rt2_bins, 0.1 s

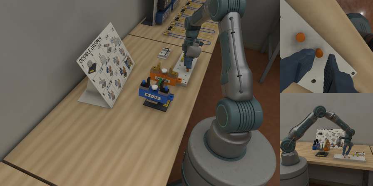R 403 -402 927, -18 20 -96, -65 71 27, 21. Base. Camera 11 661 1695, 42 -61 -67, -81 -59 3

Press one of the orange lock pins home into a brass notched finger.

0 128 128 128 128 128 128 195 128 128 128
